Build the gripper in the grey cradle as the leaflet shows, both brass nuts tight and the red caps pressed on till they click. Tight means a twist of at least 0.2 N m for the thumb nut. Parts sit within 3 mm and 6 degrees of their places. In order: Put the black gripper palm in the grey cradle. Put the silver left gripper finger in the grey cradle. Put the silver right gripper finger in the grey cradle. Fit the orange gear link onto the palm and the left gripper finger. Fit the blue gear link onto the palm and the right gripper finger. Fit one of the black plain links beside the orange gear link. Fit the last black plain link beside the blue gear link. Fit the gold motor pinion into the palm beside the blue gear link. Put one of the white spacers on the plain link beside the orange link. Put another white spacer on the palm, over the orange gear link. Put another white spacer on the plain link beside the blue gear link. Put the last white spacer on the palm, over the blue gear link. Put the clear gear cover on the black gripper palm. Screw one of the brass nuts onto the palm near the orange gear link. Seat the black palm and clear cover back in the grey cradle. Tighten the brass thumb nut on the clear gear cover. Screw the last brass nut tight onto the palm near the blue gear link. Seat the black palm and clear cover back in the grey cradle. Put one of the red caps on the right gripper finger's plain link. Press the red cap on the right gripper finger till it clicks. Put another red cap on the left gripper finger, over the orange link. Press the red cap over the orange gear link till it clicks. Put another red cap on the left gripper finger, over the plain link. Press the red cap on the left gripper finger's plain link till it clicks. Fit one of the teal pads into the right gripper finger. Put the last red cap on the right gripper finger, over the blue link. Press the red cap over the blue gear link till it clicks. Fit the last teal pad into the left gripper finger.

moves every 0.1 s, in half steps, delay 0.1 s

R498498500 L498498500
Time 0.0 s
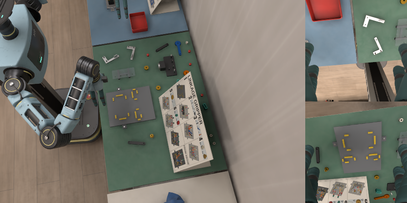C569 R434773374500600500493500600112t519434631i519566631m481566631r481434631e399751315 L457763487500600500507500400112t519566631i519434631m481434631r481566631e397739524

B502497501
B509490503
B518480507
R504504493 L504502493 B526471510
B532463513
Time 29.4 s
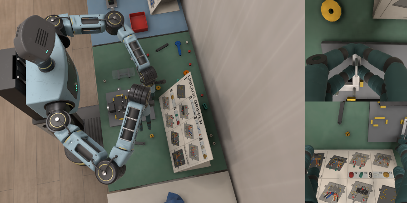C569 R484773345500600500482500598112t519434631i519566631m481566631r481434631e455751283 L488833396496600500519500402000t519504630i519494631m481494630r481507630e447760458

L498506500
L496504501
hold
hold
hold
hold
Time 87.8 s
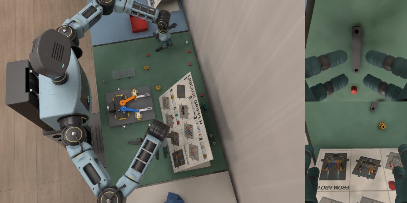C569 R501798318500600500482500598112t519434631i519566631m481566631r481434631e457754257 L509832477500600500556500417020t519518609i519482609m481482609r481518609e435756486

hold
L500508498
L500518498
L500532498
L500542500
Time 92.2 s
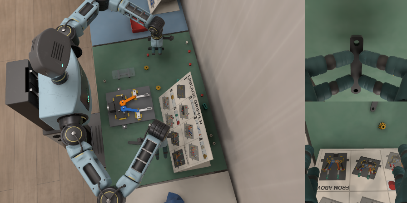C569 R501798318500600500482500598112t519434631i519566631m481566631r481434631e457754257 L499826460501600501487501401005t519511608i519490608m481489608r481511608e430753489

L411500365499642502500e511494495
L412500367499642502500
L412500367499644502500
L412500367499644502500
L412500367499644502500
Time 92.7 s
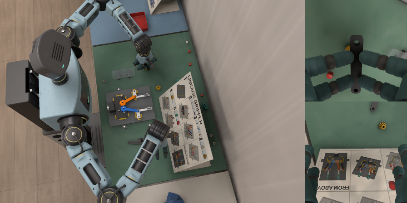C569 R501798318500600500482500598112t519434631i519566631m481566631r481434631e457755257 L482826433501600500411501455005t519511608i519490608m481489608r481511608e431752488

L411500365499642502500e568498450
L414500369499642502500
L418500376499640502500
L426500390499632502500t500497497
L442504415499608502500
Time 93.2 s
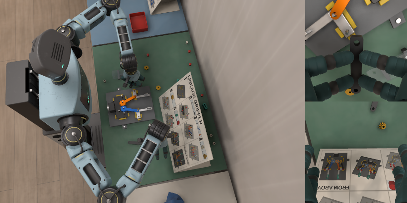C569 R501798318500600500482500598112t519434631i519566631m481566631r481434631e457754257 L467826410500600500408500540005t519511608i519490608m481489608r481511608e444752478

L459508442498578500500
L475508467498546500500
L486504485498524500500
hold
hold
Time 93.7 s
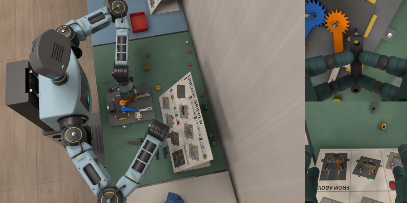C569 R501798318500600500482500598112t519434631i519566631m481566631r481434631e457754257 L458827396500600500448500586005t519511608i519490608m481489608r481511608e452753469

hold
L498500500
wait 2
L500504500500498500500
L500506500501496498500
L500508500
L499508502
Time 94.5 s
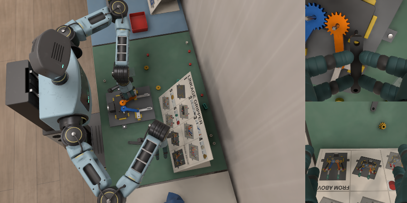C569 R501798318500600500482500598112t519434631i519566631m481566631r481434631e457754257 L458827395499600500449500586005t519511608i519490608m481489608r481511608e452753469

L499508502
L498508500
L498508500
L498506500
L498504500
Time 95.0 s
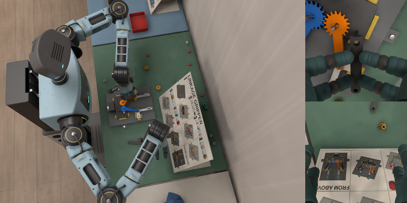C569 R501798318500600500482500598112t519434631i519566631m481566631r481434631e457754257 L458829395500600500448500586005t519511608i519490608m481489608r481511608e453754469

hold
hold
hold
L499504502
L499508502500502500500
L499510502
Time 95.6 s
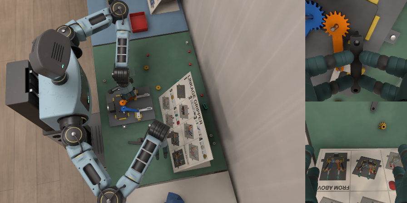C569 R501798318500600500482500598112t519434631i519566631m481566631r481434631e457754257 L458830395500600500448500586005t519511608i519490608m481489608r481511608e453755469

L498510500
L498510500
L498510500
L498508500
L499508502
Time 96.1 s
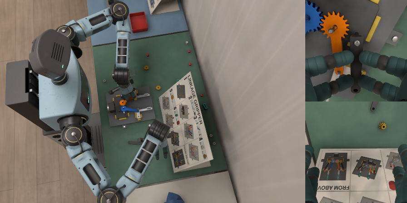C569 R501798318500600500482500598112t519434631i519566631m481566631r481434631e457754257 L458832395500600500449500586005t519511608i519490608m481489608r481511608e453756468

hold
hold
L498500500
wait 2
L498502500
L498504500
L498506500
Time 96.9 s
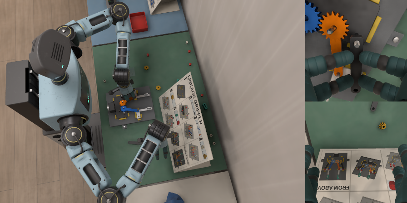C569 R501798318500600500482500598112t519434631i519566631m481566631r481434631e457754257 L458833395500600500449500586005t519511608i519490608m481489608r481511608e453756468

L499506502
L499506502
L499506502
hold
L498502500
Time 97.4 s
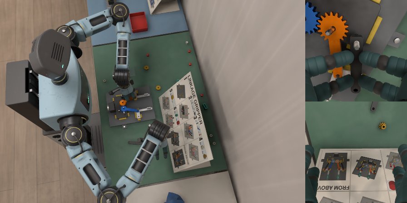C569 R501798318500600500482500598112t519434631i519566631m481566631r481434631e457754257 L458834395500600500449500586005t519511608i519490608m481489608r481511608e453757468

hold
hold
L498504500501500498500
L498508500
L498516500
L496520501
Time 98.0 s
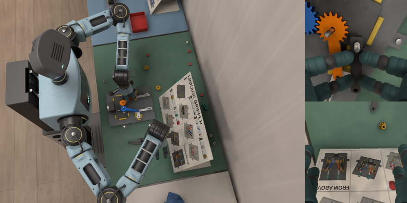C569 R501798318500600500482500598112t519434631i519566631m481566631r481434631e457754257 L458836395501600501449500586005t519511608i519490608m481489608r481511608e453757467

L496518501
L498512500
L499508502
L499506502
hold
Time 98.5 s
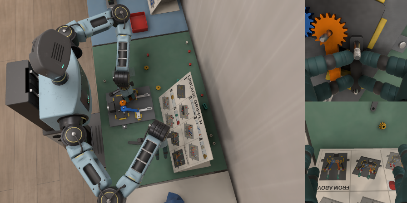C569 R501798318500600500482500598112t519434631i519566631m481566631r481434631e457754257 L458839395501600501449500586005t519511608i519490608m481489608r481511608e453759467

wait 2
Lt500498499i500504498m500504498r500496497
Lt500499499i500501499m500501499r500499499
Lt500501500i500499500m500499500r500501500
Lt500503500i500497500m500497500r500503500
hold
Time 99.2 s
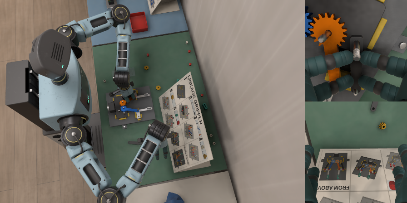C569 R501798318500600500482500598112t519434631i519566631m481566631r481434631e457754257 L458839395501600501449500586005t519511608i519489608m481489608r481511608e453759467

Li500497500m500497500
Lt500501501i500498501r500502501
Lt500501501m500499501
L498496500i500499501m500499501
L498488500
L498478500
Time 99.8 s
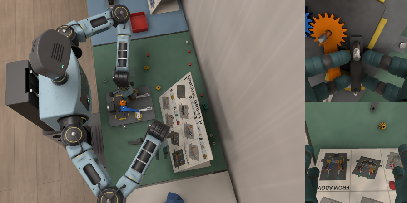C569 R501798318500600500482500598112t519434631i519566631m481566631r481434631e457754257 L458839395501600501449500586012t519514609i519486609m481486609r481514609e453759467

L499464502500498500500
L501452506500494500500
L509452520500478500500
L522458540500458500500
L540458571500430500500
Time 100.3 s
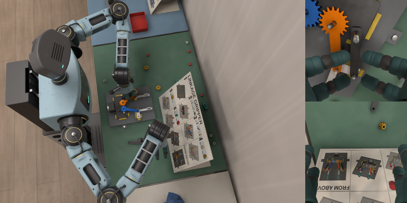C569 R501798318500600500482500598112t519434631i519566631m481566631r481434631e457754257 L459831397501600501444500583013t519515609i519485609m481485609r481514609e452756469

L557454597500408500500
L573448620500392500500
L577446631500386500500
Re502500501 L576446627502388500500e429472556
L567452613502394500500e445476538
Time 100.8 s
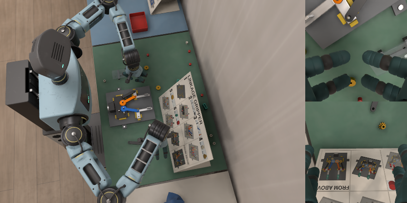C569 R501798318500600500482500598112t519434631i519566631m481566631r481434631e457754257 L472822417500600501405500531013t519515609i519485609m481485609r481514609e440751482

L550462589502414500500
L536472561502438500500
L519484535502464500500
hold
hold
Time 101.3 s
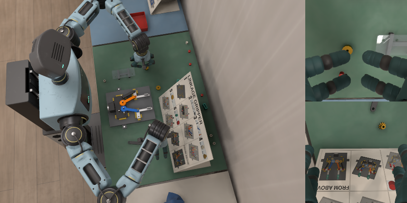C569 R501798318500600500482500598112t519434631i519566631m481566631r481434631e457754257 L481816432499600501401499483013t519515609i519485609m481485609r481514609e432748488

hold
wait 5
L500500498
hold
hold
L498498500
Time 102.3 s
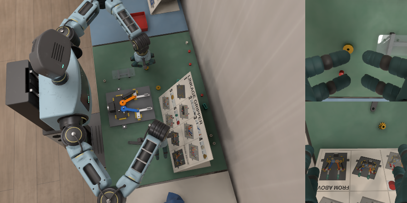C569 R501798318500600500482500598112t519434631i519566631m481566631r481434631e457754257 L481816432499600502402500482013t519515609i519485609m481485609r481514609e432748488

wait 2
R498494500 L498496500
R498482500e502486501 L498484500e502482500
R498464500e502468501 L498466500e500466500
R498446500e502456501 L498446500e500454500
R498442500e502450501 L496440501e500448500
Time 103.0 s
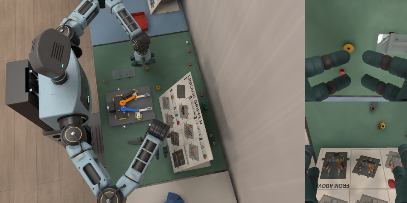C569 R501796318500600500482500598112t519434631i519566631m481566631r481434631e457753257 L481813432499600502402500482013t519515609i519485609m481485609r481514609e432746488

R498438500e502446501 L498438500e500444500
R498442500e502446501 L498442500e500444500
R498448500e502450501 L498448500e502450500
R498450500e502450501 L498450499e502450500
R496456501e500452500 L498456499e502452500
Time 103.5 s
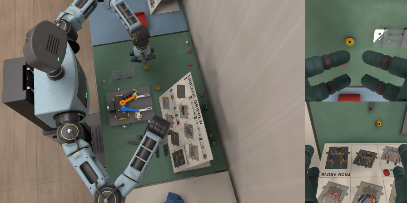C569 R501784318500600500482500598112t519434631i519566631m481566631r481434631e458742257 L481802432499600502402500482013t519515609i519485609m481485609r481514609e432735488

R496468501e500460500 L498470500e502460500
hold
L498494500
hold
hold
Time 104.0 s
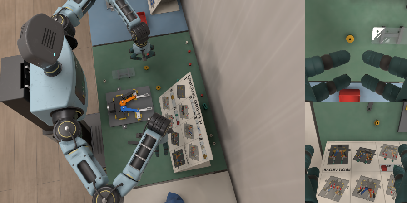C569 R501779318500600500482500598112t519434631i519566631m481566631r481434631e457735257 L481796432499600502402500482013t519515609i519485609m481485609r481514609e432728488

R498498499
hold
hold
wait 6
R496502501500494500500t500503500i500497500m500497500r500503500
R494506501500486500500t500512500i500488500m500488500r500512500
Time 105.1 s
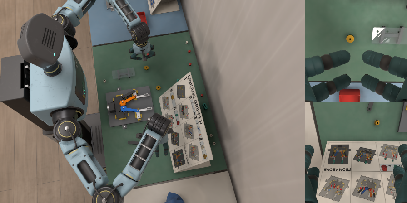C569 R501778318500600500482500598112t519434631i519566631m481566631r481434631e457735257 L481796432499600502402500482013t519515609i519485609m481485609r481514609e432728488

R488514503500470500500
R483522506500452500500t500511500i500489500m500489500r500511500
R477534508500434500500t500511499i500490499m500490499r500510499
R471542509500422500500t500511497i500489499m500489499r500511499
R467550508500414500500t500511491i500489494m500489494r500511494
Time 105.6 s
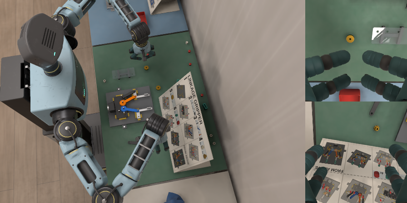C569 R500781319500600500465500594089t519448631i519553631m481553631r481447631e457736256 L481796432499600502402500482013t519515609i519485609m481485609r481514609e432728488

R463556509500408500500t500517483i500487487m500487487r500513487
R462558511500406500500t500515484i500484483m500484483r500516483
R460560512500406500500t500511488i500487485m500487485r500513485
R460560512502406500500t500508493i500490489m500490489r500510489
R460560512502406500500t500508496i500492493m500492493r500508493
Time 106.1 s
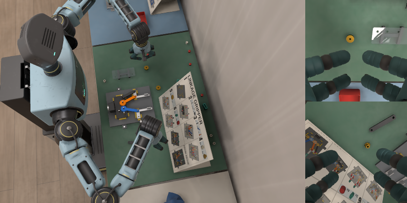C569 R493792321500600499418500557046t519471614i519533618m481533618r481467618e454739255 L481796432499600502402500482013t519515609i519485609m481485609r481514609e432728488

R460562512500406500500t500508498i500492496m500492496r500508496
R460562512500406500500i500492498m500492498r500508498
R460562512500406500500t500504499i500498498m500498498r500502498e501510504
R460560512502406500500t500506496i500493495m500493495r500507495
R460560512502406500500t500501500i500497499m500497499r500503499
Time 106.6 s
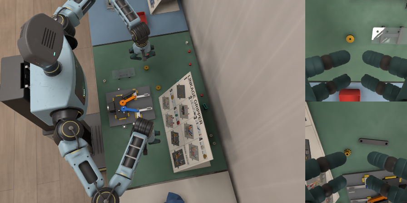C569 R486804323500600500400500496023t519481609i519521609m481521609r481479609e453742255 L481796432499600502402500482013t519515609i519485609m481485609r481514609e432728488

R460560512500406500500t500503499i500493498m500493498r500507498
R461560509500406500500t500497502i500501502m500501502r500499502
R462560511500406500500
R462558511502406500500
R462556511500406500500i500501501m500501501r500499501
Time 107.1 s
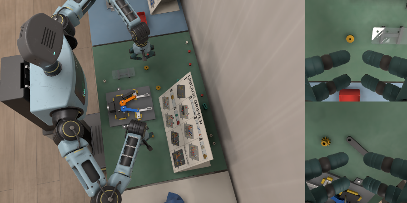C569 R478818326500600500427499431017t519483608i519517608m481517608r481483608e453745256 L481796432499600502402500482013t519515609i519485609m481485609r481514609e432728488

R466550510502410500500
R471544507500418500500
R477538506500434500500
R483532504500450500500
R488526503502468500500
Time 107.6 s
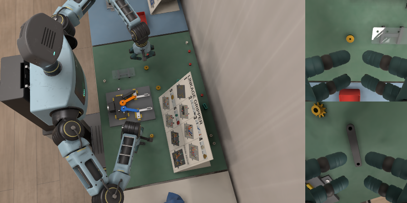C569 R472827327500600500474500403020t519482609i519518609m481518609r481482609e454749257 L481796432499600502402500482013t519515609i519485609m481485609r481514609e432728488

R494520501
R496512501
R498506500500498500500
hold
hold
